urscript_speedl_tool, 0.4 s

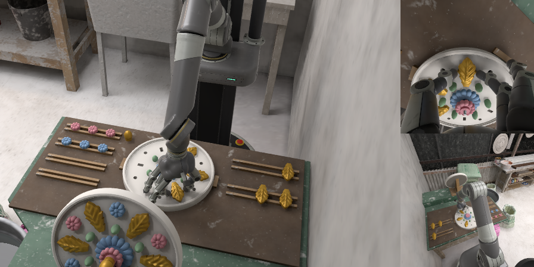R -28 1136 879, 0 100 0, -95 0 -30, 41, tips 0 -34 176, 30 95 176, 0 30 178, -30 95 176. Camera 1959, 3 70 71, 100 -4 0

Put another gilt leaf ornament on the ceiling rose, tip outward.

speedl(in_tool([0.001, -0.004, -0.051, 0.00, 0.00, 0.00]), a=5)
rq_move(159)
set_thumb([0.000, -0.010, 0.000])
set_index([0.000, 0.059, -0.035])
set_middle([0.000, 0.019, 0.000])
set_ring([0.000, 0.063, -0.039])
